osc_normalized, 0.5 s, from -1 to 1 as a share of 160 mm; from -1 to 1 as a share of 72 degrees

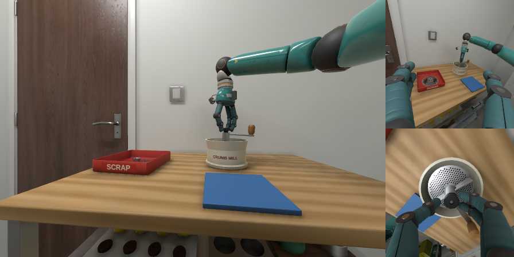R 577 -364 145, 0 0 -100, 28 -96 0, 33, tips 0 -26 145, 12 25 146, -12 25 147. L 440 179 318, 48 -87 -7, -87 -49 8, 126, tips 0 75 145, 12 -74 147, -12 -74 147. Base. Head -25 0. Camera 179 -38 142, 91 -42 0, -42 -91 0

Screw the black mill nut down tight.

[0.002, 0.001, 0.000, 0.003, -0.001, 0.202, 0.47, 0.000, 0.000, 0.000, 0.000, 0.000, 0.000, 0.000, 0.000, 0.000, 0.000, 0.000, 0.000, 0.000, 0.000, 0.000, -1.00, 0.000, 0.000, 0.000, 0.000, 0.000, 0.000, 0.000, 0.000, 0.000, 0.000, 0.000, 0.000, 0.000, 0.000]
